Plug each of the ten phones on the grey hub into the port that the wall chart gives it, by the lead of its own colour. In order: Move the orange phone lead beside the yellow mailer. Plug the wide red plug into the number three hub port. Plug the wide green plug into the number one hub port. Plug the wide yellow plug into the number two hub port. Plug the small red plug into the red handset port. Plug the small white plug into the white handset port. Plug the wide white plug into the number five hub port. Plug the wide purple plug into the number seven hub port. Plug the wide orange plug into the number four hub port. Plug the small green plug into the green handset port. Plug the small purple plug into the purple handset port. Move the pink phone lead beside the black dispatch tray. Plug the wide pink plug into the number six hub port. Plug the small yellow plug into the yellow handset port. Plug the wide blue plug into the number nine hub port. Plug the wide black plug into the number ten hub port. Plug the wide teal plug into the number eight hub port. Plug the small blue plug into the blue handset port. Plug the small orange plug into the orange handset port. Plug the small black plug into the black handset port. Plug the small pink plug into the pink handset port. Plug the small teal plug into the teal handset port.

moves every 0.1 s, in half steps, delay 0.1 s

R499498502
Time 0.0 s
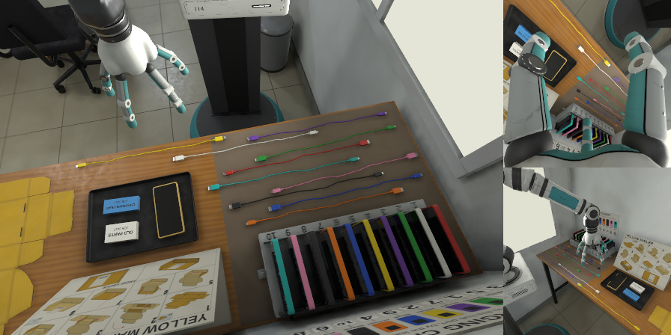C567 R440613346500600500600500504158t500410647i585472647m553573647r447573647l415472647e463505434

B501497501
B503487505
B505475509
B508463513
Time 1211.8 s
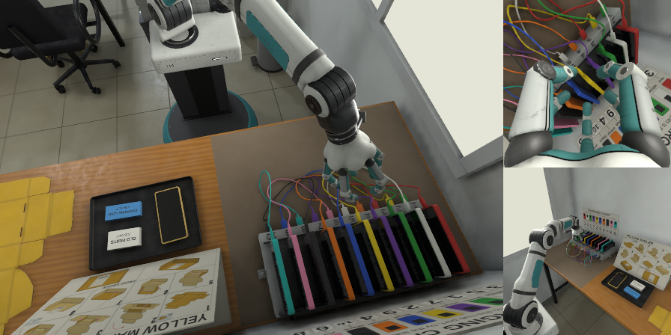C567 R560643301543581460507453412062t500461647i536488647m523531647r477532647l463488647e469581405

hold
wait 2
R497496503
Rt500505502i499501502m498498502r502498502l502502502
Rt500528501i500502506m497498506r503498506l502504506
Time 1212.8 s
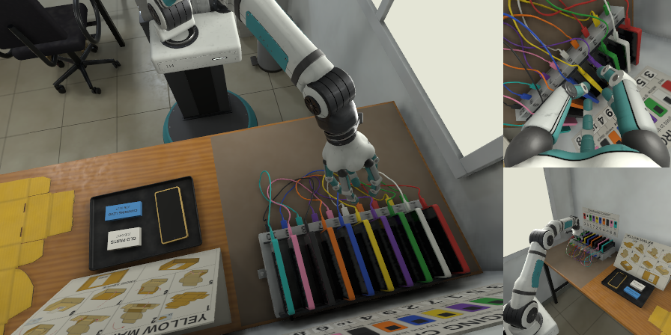C567 R559644301543581460509453412035t500512639i534493656m519526655r483528656l468495655e469581405

Rt500505496i494503499r502498500l503502500
Rt500497503i493502496m498497496r501497497l504501497
Rt500493505i491501486m497496485r502495486l507499486
Rt500484511i493499467m497495467r501495467l506497467
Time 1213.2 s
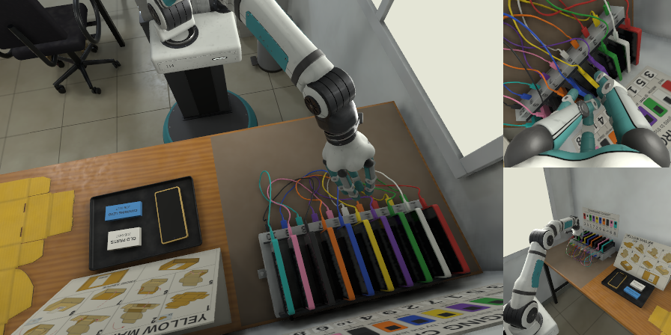C567 R559644301543581460509453412033t500523632i526496655m514521655r487523655l474498655e469581405

Rt500480512i503495459m503503459r496502459l497494459
Rt500482511m504507468r496506466l492494467
Ri509496485m502507481r498506480
Rt500495502
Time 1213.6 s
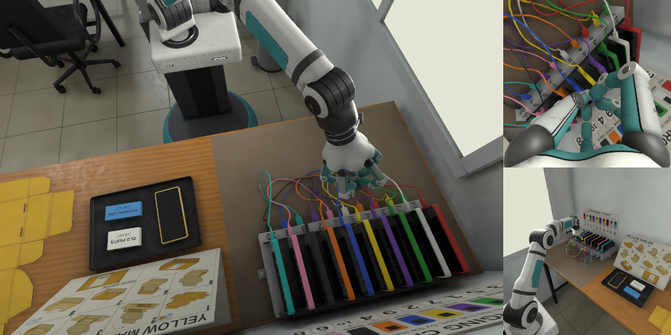C567 R559644301543581460508453412018t500503645i521493612m514519612r486519612l477493612e469581405

Ri503499497m501502498r499502498l498499498
R498500500
R503520495498500500500
R509540487
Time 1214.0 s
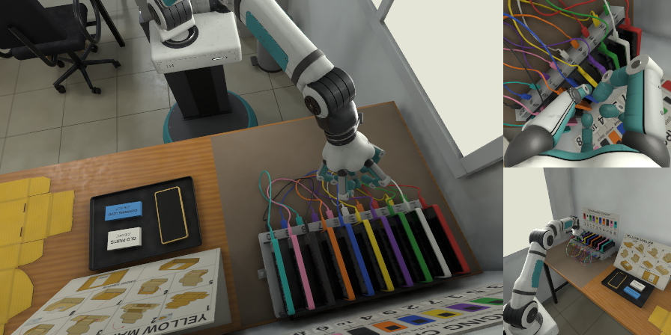C567 R559644301543581460509453412020t500500646i525492609m516522609r485522609l475492608e469581405

R513550485
R513548485
R511548487498500499500
R511546487
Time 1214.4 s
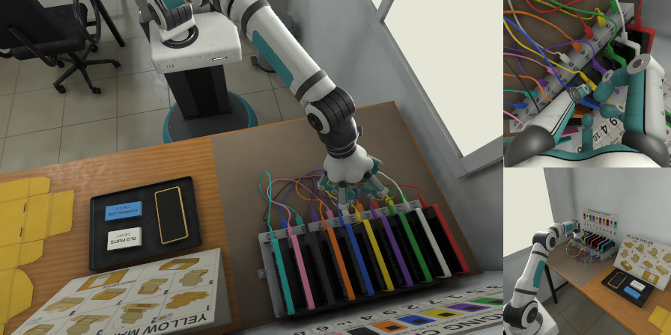C567 R562654297542581460509452413020t500500646i525492608m516522609r485522608l475492608e472587401

R507538488
R506528490
R501512496
hold
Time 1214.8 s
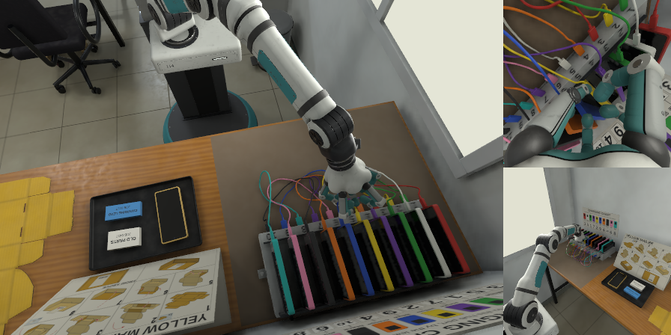C567 R565664294543581459509452413020t500500646i525492608m516522609r485522608l475492608e475593398

R497496503
hold
hold
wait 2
R500498498
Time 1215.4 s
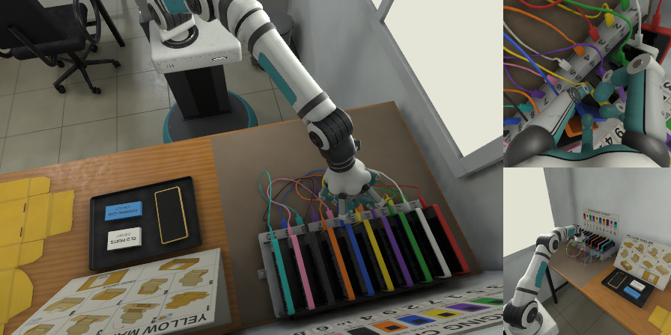C567 R565664294543581459509451413020t500500646i525492608m516522609r485522608l475492608e475592398

R499500496
R499504494
R499504494
R499500494
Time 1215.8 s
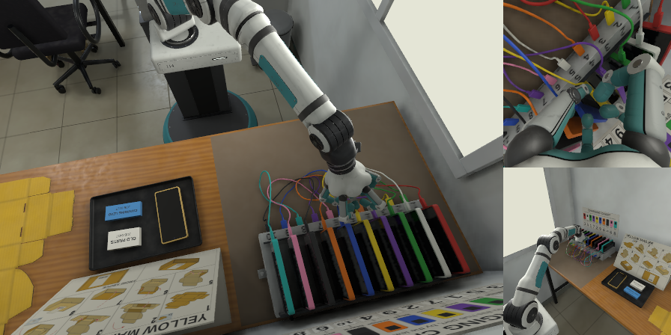C567 R565665293543581459509451413020t500500646i525492608m516522609r485522608l475492608e475594396

R499498496
R499498496
R499496496
R497496497
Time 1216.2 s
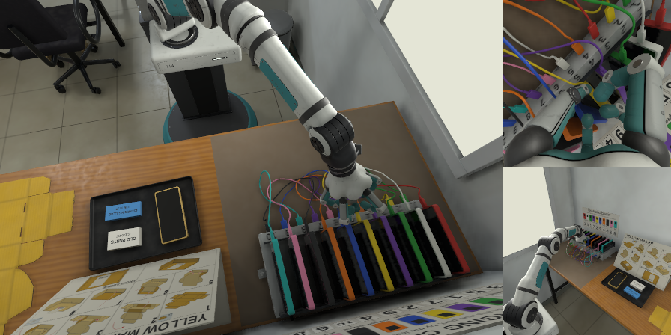C567 R565665291543581459509451413020t500500646i525492608m516522609r485522608l475492608e476596396

R498498499
R499498496
R499498496t500501500
hold
